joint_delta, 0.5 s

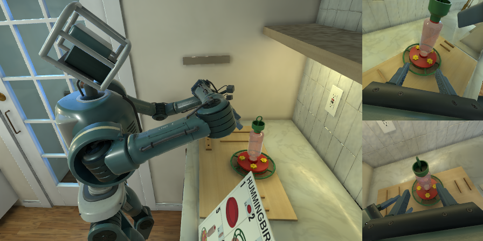R joints 108 14 -101 96 62 -95 -74, 554 -62 247, 66 -31 -68, -43 -90 0, 66. L joints 52 18 -34 76 -102 72 -44, 594 27 142, 22 -78 -58, -96 -27 0, 66. Torso joints 475. Base. Camera 134 -697 687, 23 83 -50, 95 -30 -6

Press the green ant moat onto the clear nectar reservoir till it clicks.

R509489499522516484527500 L499500500500500499499500 T501 B500500500
